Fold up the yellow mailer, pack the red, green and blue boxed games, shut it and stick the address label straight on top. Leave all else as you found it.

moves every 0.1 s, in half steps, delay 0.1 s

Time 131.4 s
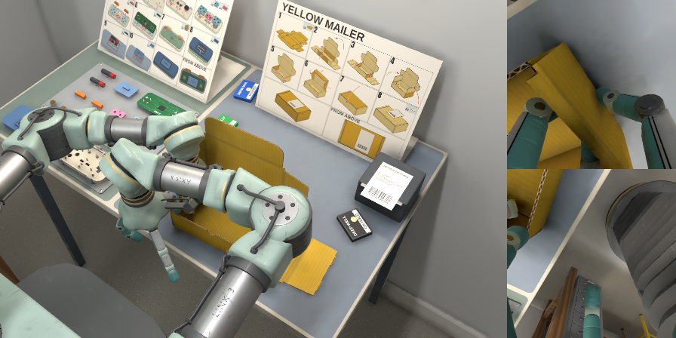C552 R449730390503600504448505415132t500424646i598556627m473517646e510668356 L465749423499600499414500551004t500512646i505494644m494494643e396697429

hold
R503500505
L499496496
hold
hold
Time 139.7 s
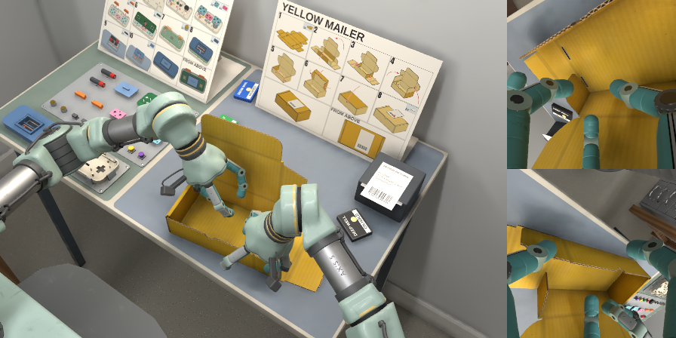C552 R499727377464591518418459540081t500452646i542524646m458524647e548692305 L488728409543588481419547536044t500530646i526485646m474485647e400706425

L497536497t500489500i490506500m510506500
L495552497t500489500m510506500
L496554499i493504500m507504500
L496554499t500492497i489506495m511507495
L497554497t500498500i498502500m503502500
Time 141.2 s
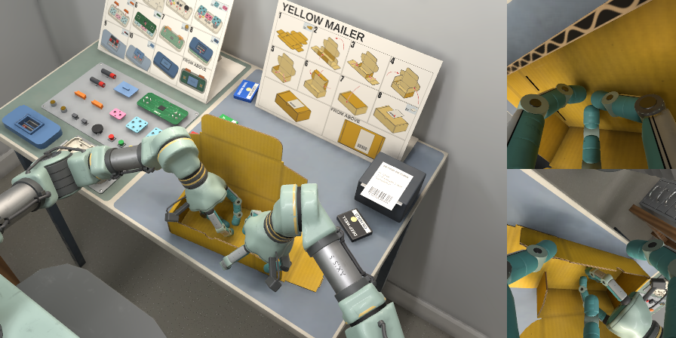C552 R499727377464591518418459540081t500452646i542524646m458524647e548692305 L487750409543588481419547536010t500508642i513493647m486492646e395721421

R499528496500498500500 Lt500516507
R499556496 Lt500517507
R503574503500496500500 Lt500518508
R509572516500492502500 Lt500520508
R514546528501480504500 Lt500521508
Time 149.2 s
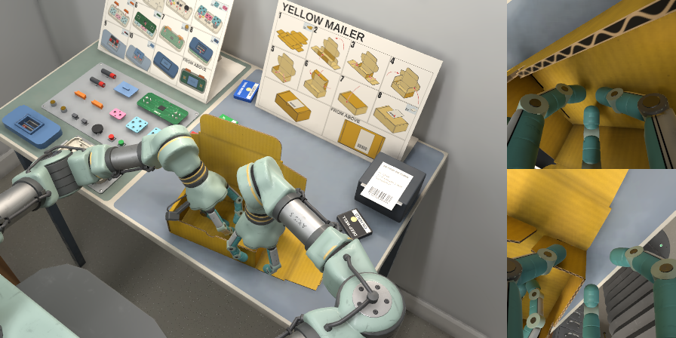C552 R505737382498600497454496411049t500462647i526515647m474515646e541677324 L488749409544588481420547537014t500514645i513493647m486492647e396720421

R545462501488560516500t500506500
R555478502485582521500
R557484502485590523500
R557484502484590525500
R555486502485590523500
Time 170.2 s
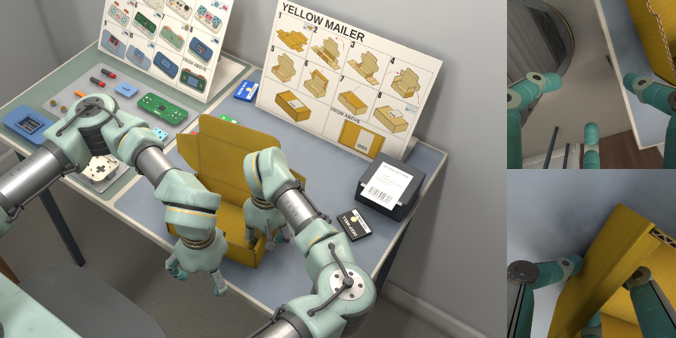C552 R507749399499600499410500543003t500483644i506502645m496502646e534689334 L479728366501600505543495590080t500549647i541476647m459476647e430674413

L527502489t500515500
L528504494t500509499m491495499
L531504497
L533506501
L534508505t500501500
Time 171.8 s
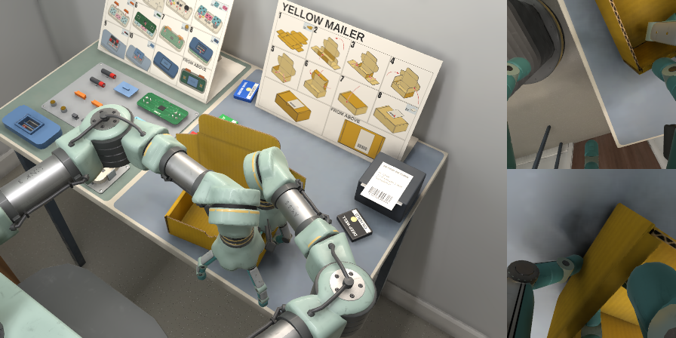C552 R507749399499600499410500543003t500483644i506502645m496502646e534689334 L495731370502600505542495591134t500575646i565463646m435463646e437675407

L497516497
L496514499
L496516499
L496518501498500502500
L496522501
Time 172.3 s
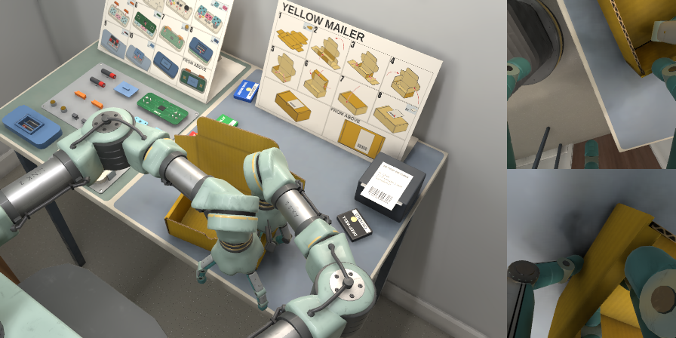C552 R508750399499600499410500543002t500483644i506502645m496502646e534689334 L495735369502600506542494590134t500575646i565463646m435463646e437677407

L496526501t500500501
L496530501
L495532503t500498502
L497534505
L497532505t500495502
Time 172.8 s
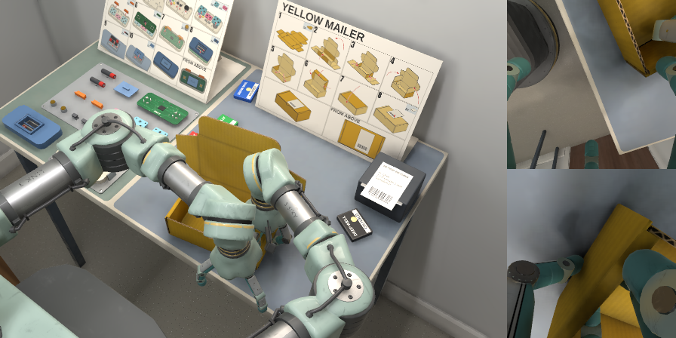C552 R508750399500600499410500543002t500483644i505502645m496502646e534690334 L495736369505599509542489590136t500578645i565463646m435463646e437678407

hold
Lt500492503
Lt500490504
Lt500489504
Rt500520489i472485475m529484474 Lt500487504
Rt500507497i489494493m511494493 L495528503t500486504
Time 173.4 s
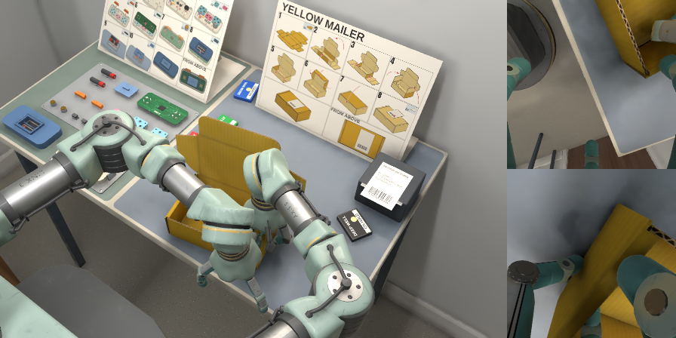C552 R508750399500600499410500543002t500483644i505502645m496502646e534690334 L495737369506599511541487590138t500581645i565463646m435463646e437678407

R496488499t500499500i501500500m499500500 L495530503t500485505
Rt500498500i502501500m498501500 L495532503t500484505
R498492500t500498499i502501499m498501499 L495532503t500484505
Rt500498499i503502499m497502499 Lt500483504
R500498500t500486501i516510500m483510500 L496530501t500482504
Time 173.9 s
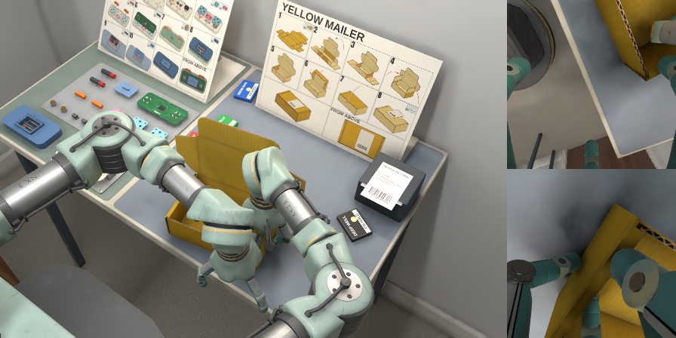C552 R507749399500600499410500543009t500479645i508503646m493503646e534689335 L495738370506599512541487590137t500580645i565463646m435463646e437678407

Rt500482502i517511501m482511501 Lt500481505
R500500500t500488502 Lt500481505
Rt500498501 L494530501t500480505
R502498500t500504500m497502500 L494530501483502513500t500479505
R502500500t500506500
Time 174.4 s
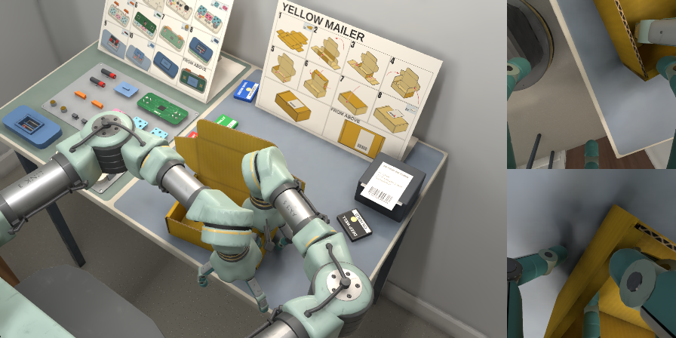C552 R507749399500600499410500543046t500464646i525514646m475514647e534689335 L495738370507599512541486590136t500579646i565463646m435463646e437678407

Rt500505500i501501500m499501500 Lt500478504
R500500500 Lt500477504
L494528499
L494516499t500477504
L493504496t500477504
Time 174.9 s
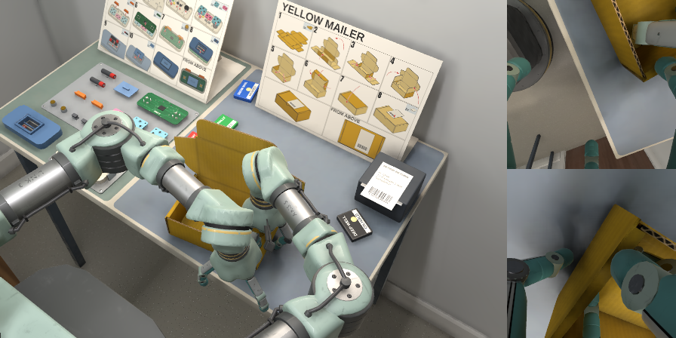C552 R507749399500600499410500543044t500470646i526515646m474515647e534689335 L495738370507599513541485590135t500577646i565463646m435463646e437678407

R500500500 L493492496t500477504
L493480494
L491470492
L493464494t500488502e500492500
L495470497t500504500
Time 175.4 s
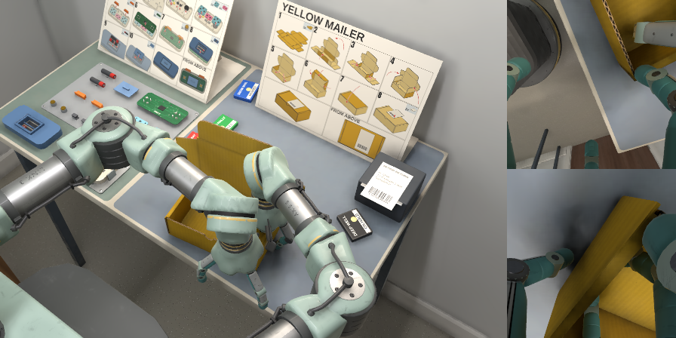C552 R508749399499600499410500543044t500470646i526515646m474515647e534689334 L495734370503600507542493590121t500556650i565463646m435463646e437676407

L496482499t500516497
Lt500518496
hold
Lt500506499
Rt500504500i497498500m504498500 L492496498t500495500i496502500m504502500
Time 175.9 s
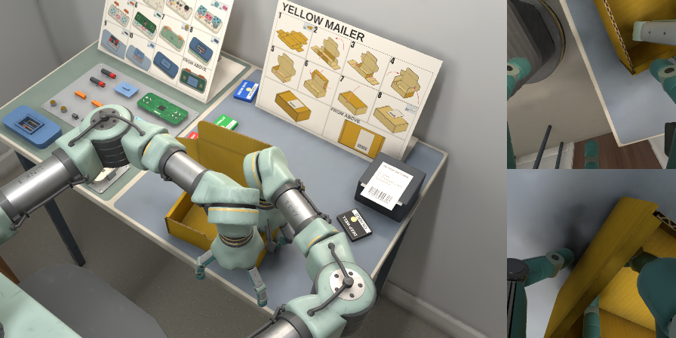C552 R508749399500600499410500543044t500470646i526515646m474515647e534689334 L494731370501600505542495591133t500573647i565463646m435463646e436675407

Rt500505500i496498500m504497500 L465490490t500486500i489506500m511506500
R500496498i496498500m504497500 L434482486498496500500t500488500i489506500m511506500
Rt500505500i496498500m504497500 L405478502493482496500t500493500i489506500m511506500
R500496498t500505500i496498500m505498500 L392478528487464495500t500497500i489506500m511506500
Ri496498500m505498500 L383480557479448493500t500497500i489506500m511506500
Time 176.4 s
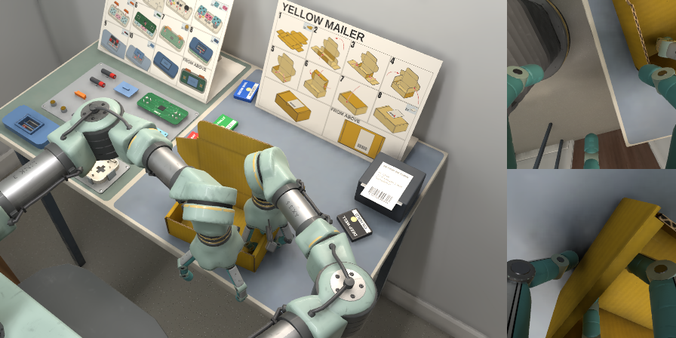C552 R508749398499600499410500543032t500477646i521513646m479512647e534689334 L483728369503600503537497593105t500561647i552470646m448470646e431675412

R498496500t500505500i496498500m505498500 L380482570475440493500t500495500i491506500m510506500
Rt500505500i496498500m505497500 L381484579475438493500t500493500i496503500m505503500
R498498498t500505500i496497500m505497500 L385484579477440493500t500491500i497502500m503502500
R498498498t500505500i496497500m505497500 L399486587487456493500t500496500i499500500m501500500e350532541
Rt500505500i496497500m505497500 L420488597501476494500t500495499i487507498m513507498e369504527
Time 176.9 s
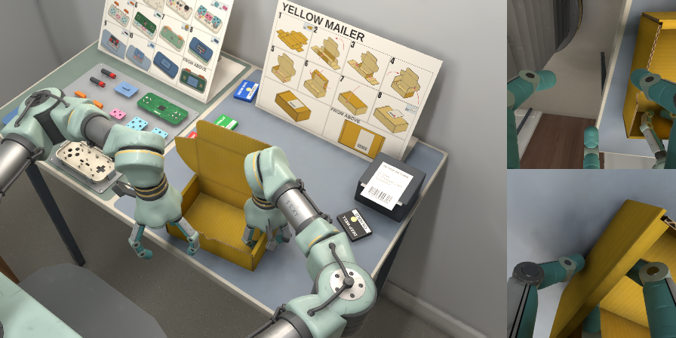C552 R508749399500600499410500543018t500484647i516509647m486508647e534688334 L458724385511599488493513599083t500552647i542476646m458476646e400685429

Rt500499500i496497500m501499500 L445492611521506498500t500498500i499500500m501501500e404474516
Rt500499499i495497499 L467492624537528500500t500490499i490506499m510506499e430448509
R504500501i495497499m499500499 L478496628547542502500t500498500i505497501m494497501e444438504
R507498504500502500500i495497500 L484496632551546503500e451446502
R515498507500504500500i496497500 L483498634551548503500e449458499
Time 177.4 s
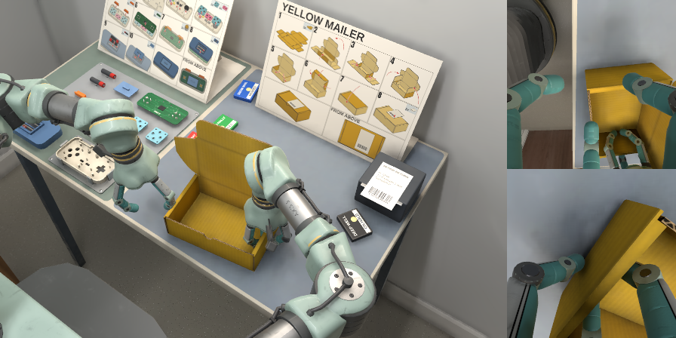C552 R508749399500600498410500543014t500483647i511507647m488507647e534688334 L448723412513599507504493600070t500545646i536479646m464479646e377679433

R520496512500504500500i495497500 L483496634551548503500
R529498517500506500500i498498499m501499500 L481496633553550503500
R532498521500508500500t500513494i484490489m516490491 L481498625549546502500
R538498525500510500500t500525486i472483475m529483477 L487498587534532501500
R539498527500510500500t500532478i466479465m534479467 L493498541518516502500
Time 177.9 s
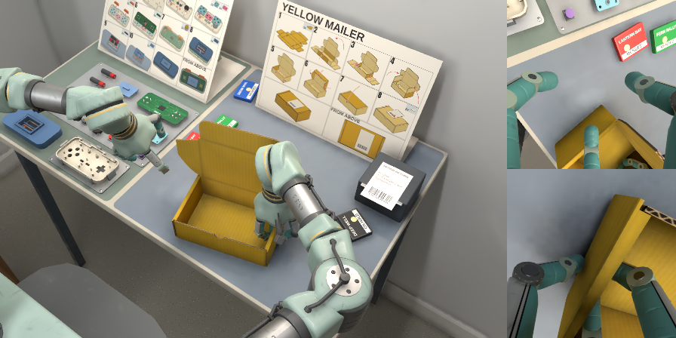C552 R514749403499600498412500547005t500484646i505504645m492506645e533688335 L444723442519591537539458582078t500547646i541476647m459476647e365673433

R541496527500508500500i469480468
R544496526502508500500i469479468m531480469
R544496526502510498500t500529480i468479466
R540498525502510498500
R536496524500508498500
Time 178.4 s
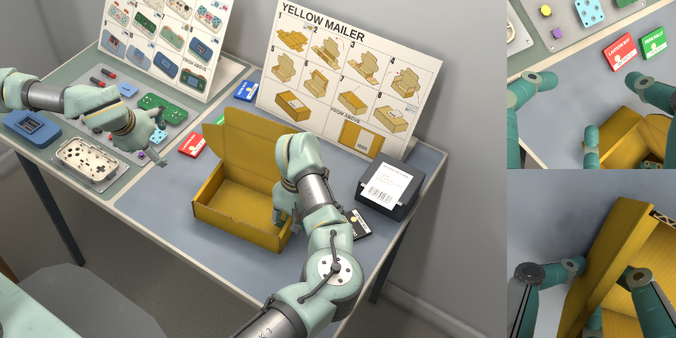C552 R523749409499600498415500553003t500486645i504505645m494506644e530687339 L444723446521589540542455578078t500547646i541476647m459476647e362673433

R532496521500508500500
R525496516
R520498511500506500500
R513498507
hold
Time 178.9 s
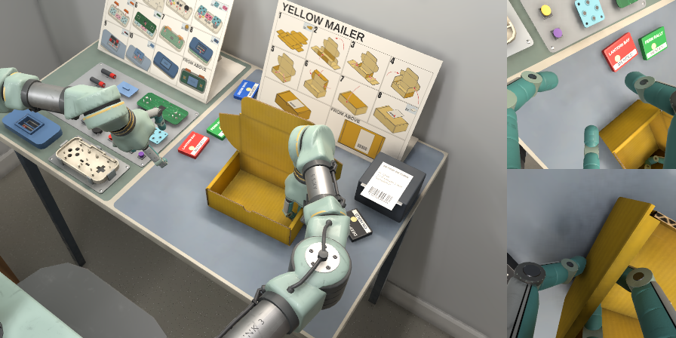C552 R530749414499600498418500557003t500486645i504505645m494506644e526686344 L444723446521589540542455579078t500547646i541476647m459476647e362673433

R504496501
hold
hold
R499498496
hold
hold
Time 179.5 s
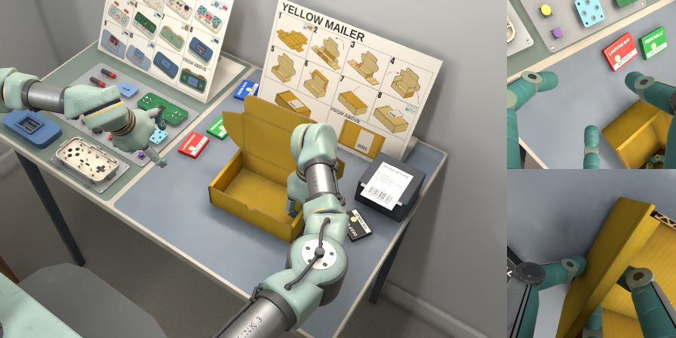C552 R530749415499600498418500558003t500486645i504505645m494506644e525686345 L444723446521589540542455579078t500547646i541476647m459476647e362673433

hold
L501496496
R501498494 L503496497
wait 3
R498496498t500523486i474483476m524484479
R498494498t500508496i490493493m509494494
Rt500499500i501500500m499500500
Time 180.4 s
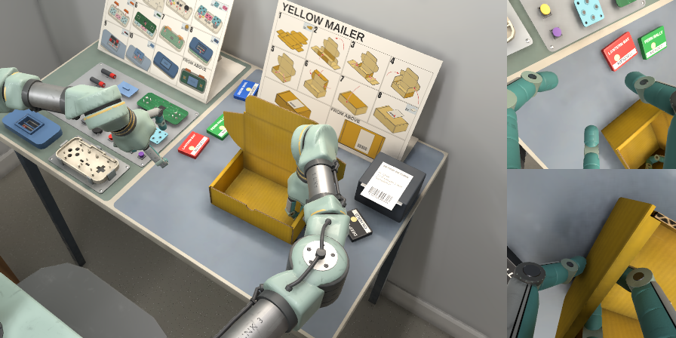C552 R531749414499600498418500558003t500486645i504505645m494506644e525686345 L444723445521589540542455579078t500547646i541476647m459476647e362672433

R499496496t500498500i502501500m499501500
Rt500498500i502501500m498501500
Rt500497499i503502499m497501499
Rt500487500i516508501m487506501
Rt500480500i523511501m483508502
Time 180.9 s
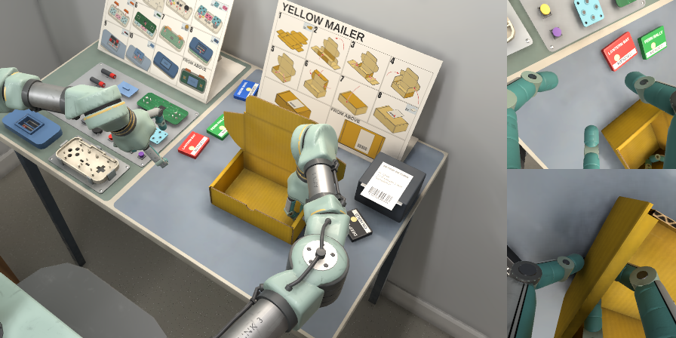C552 R531749414499600498418500558010t500482646i507507645m491508644e525686345 L444723445521589540542455579078t500547646i541476647m459476647e362672433

Rt500487501i518508501m485507502
R499492496t500497501i509504501
R499474496m495502501
R499452496
R497426493t500501500
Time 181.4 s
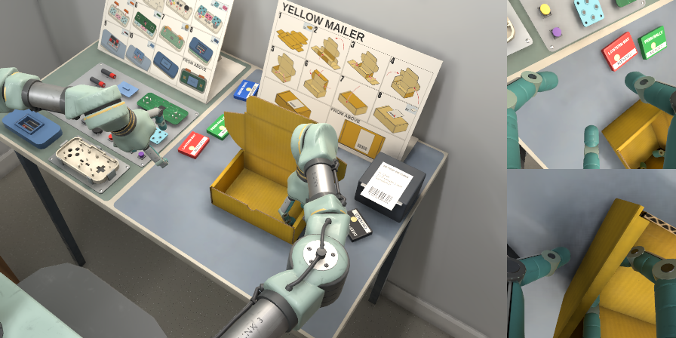C552 R531748414499600498418500558047t500467647i527516647m474515646e526685345 L444723445521589540542455579078t500547646i541476647m459476647e362673433

R494408489502500500500
R496404472503500503500
R498414451506498510500
R504436417512498519500
R508454387519496527500
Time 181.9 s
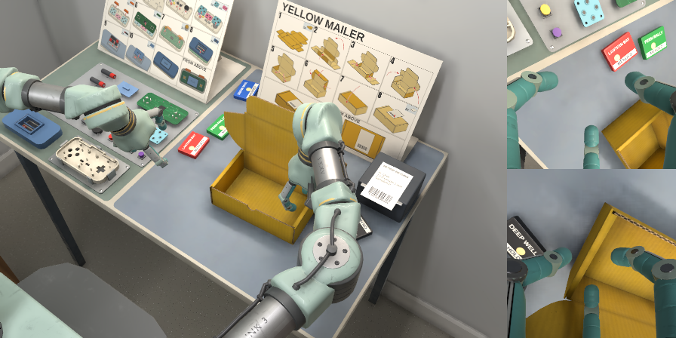C552 R530730411497600500418498557047t500468647i527516647m473516647e530675340 L444723445521589540542455579078t500547646i541476647m459476647e362672433

R510468367522496531500
R510470361522494531500
R510472361521494533500
R509472363521496533500
R509474363521496533500
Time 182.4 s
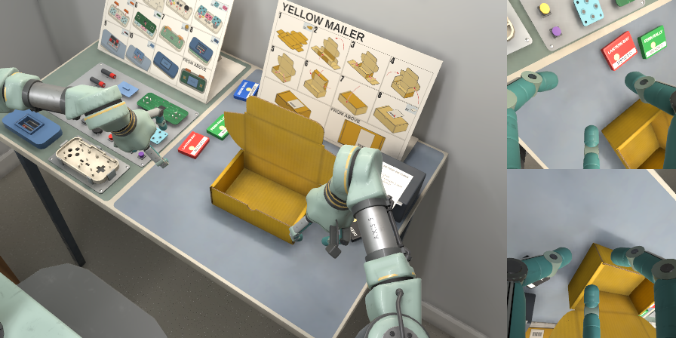C552 R531722384476596515419472552047t500468647i527516647m473516647e549679306 L444723445521589540542455578078t500547646i541476647m459476647e362673433

R508474371520496531500
R505480409514496521500
R501488455
hold
hold
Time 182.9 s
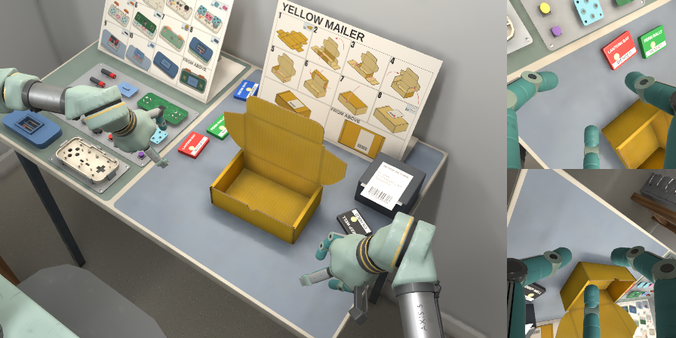C552 R533717361458587527426450545047t500468647i527516647m473516647e553685278 L444723445520589540542455578078t500547646i541476647m459476647e363673433

hold
hold
hold
B503500500
B511500500
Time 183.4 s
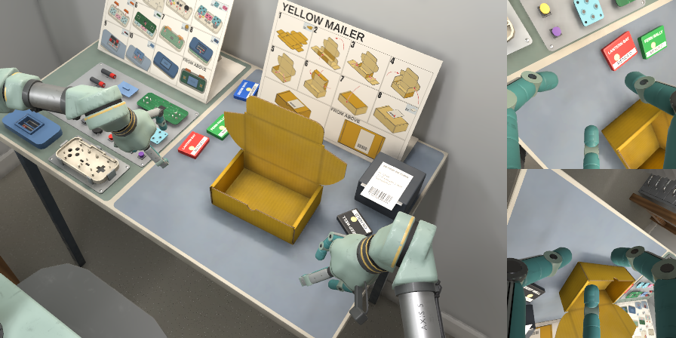C552 R533717361458587526426450545047t500468647i527516647m473516647e553685278 L444723445520589540542455578078t500547646i541476647m459476647e363673433

B523500500
B535500500
B543500500
B547500500
B546500500
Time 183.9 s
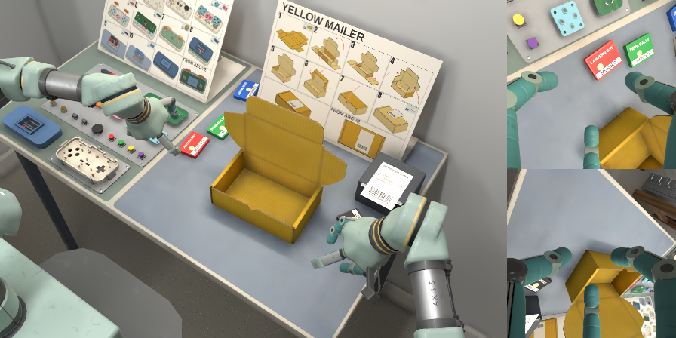C552 R540717372458587526426450545047t500468647i527516647m473516647e560685289 L452723456520589540542455578078t500547646i541476647m459476647e371673444

L493492492500500498500 B541500499
B533500499
B523500500
hold
hold
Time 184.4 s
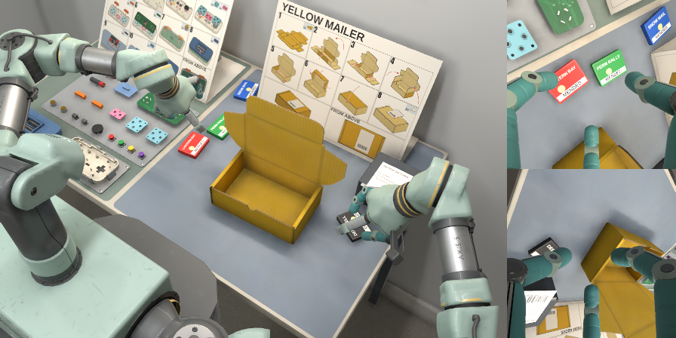C552 R552717388458587526426450545047t500468647i527516647m473516647e571685304 L464723472521589540542455579078t500547646i541476647m459476647e381672460

hold
hold
hold
L503504505
hold
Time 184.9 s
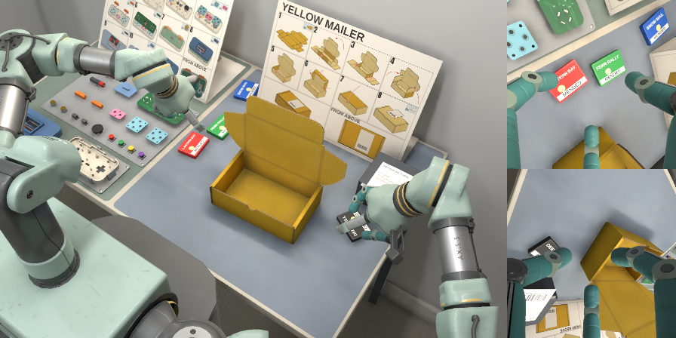C552 R551717388458587526426450545047t500468647i527516647m473516647e571685305 L463722472521589540542454578078t500547646i541476647m459476647e381673460

hold
R495496495
hold
hold
hold
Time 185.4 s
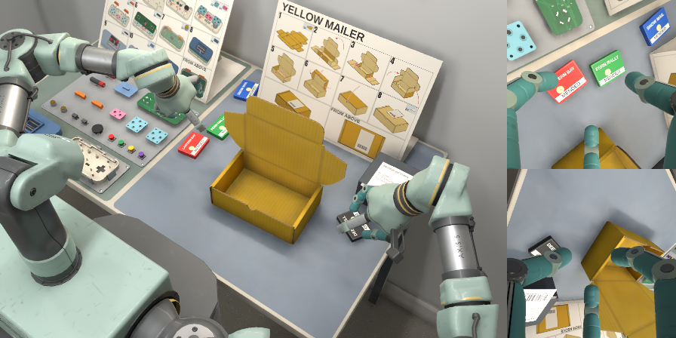C552 R552717388458587526426450545047t500468647i527516647m473516647e572685305 L463723472521589540542455579078t500547646i541476647m459476647e382673460

L501538504
L502578509500502500500
L502608511
L501606513500502498500
L502588509
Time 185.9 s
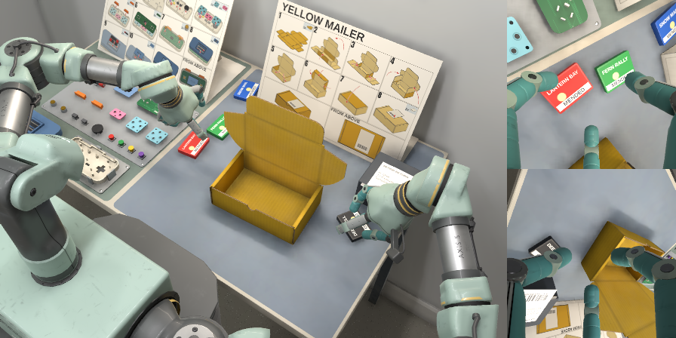C552 R552717388458587526426450545047t500468647i527516647m473516647e572685305 L464734474521589540543455578078t500547646i541476647m459476647e382679460

L503566507
L501538504
hold
hold
hold
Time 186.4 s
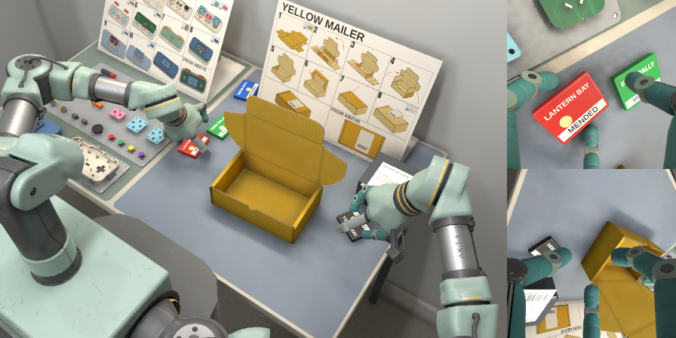C552 R552717388458587526426450545047t500468647i527516647m473516647e572685305 L465748475522589540543454578078t500547646i541477647m459477647e382688460

hold
Li494503500m506503500
hold
hold
hold
hold
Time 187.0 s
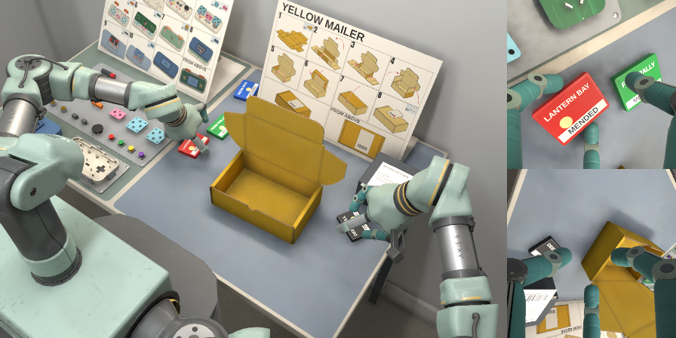C552 R552717388458587526426450545047t500468647i527516647m473516647e572685305 L465748476522589540543455578070t500547646i536479647m464479647e382688460

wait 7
L496496499
hold
hold
L498498500
hold
hold
L498496500
hold
hold
Li495503500m505503500
hold
Li495503500m505503500
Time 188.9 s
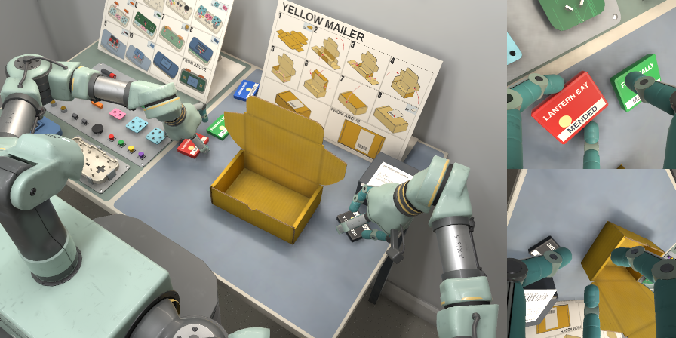C552 R552717388458587526426450545047t500468647i527516647m473516647e572685305 L464748476522589540543454578069t500547646i534480647m465480647e382688460

Li495502500m505502500
L498496498
Li495501500m505501500
hold
hold
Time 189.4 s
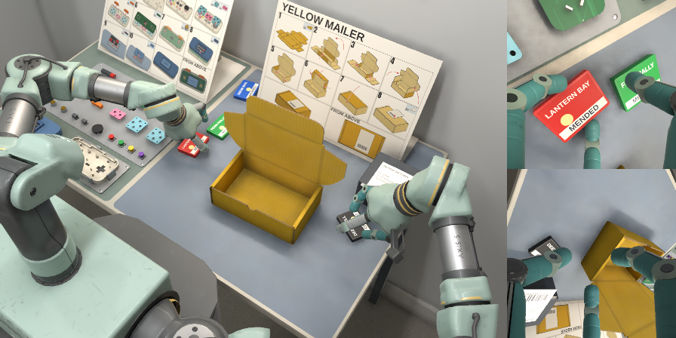C552 R552717388458587526426450545047t500468647i527516647m473516647e572685305 L464748476522589540543454578066t500547646i533482648m467482648e382688460

hold
L498466498
L497432495
L500404480
L501402457
L511416419500502500500
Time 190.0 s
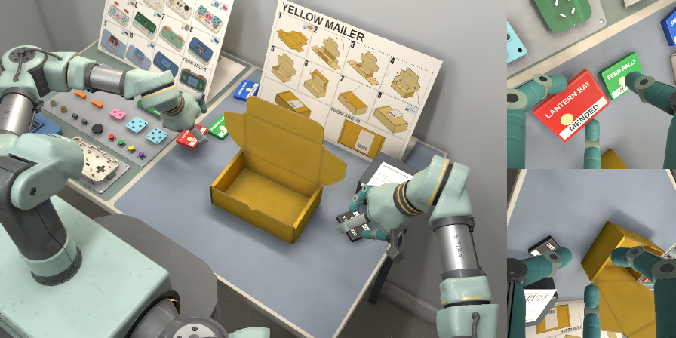C552 R552717388458587526426450545047t500468647i527516647m473516647e572685305 L465736474522589540543454578066t500547646i533482648m467482648e382683460

L519438383
L532458364
L544468364500502502500
L569478380498504502500
L596488398
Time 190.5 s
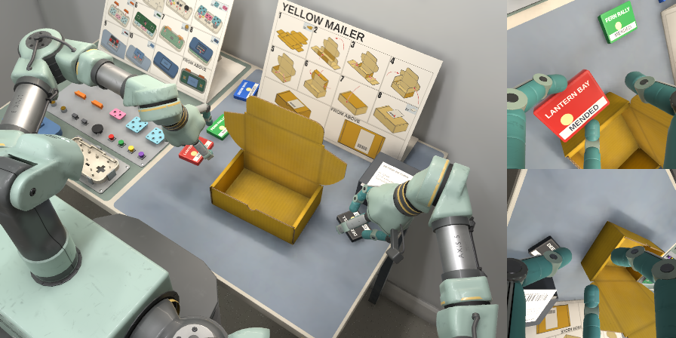C552 R552717388458587526426450545047t500468647i527516647m473516647e572685305 L471725448522589540544454577066t500547646i533482648m467482648e395673460

L617496413
L630500422500502500500e653486453
L635500425500504498500e646478441
L628500429500504498500
L586498451
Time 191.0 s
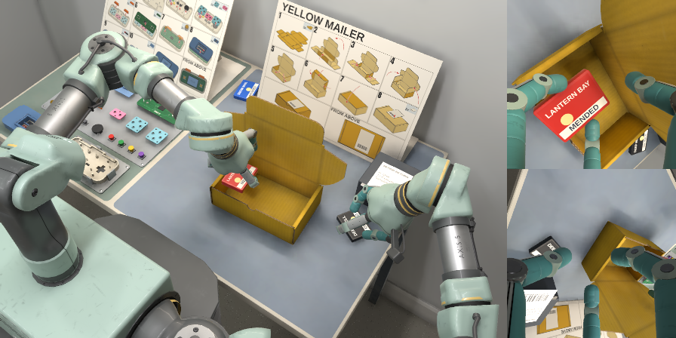C552 R552717388458587526426450545047t500468647i527516647m473516647e572685305 L499724429523589539546455576066t500547646i533482648m467482648e428668452

L540500476
hold
hold
hold
L504524509
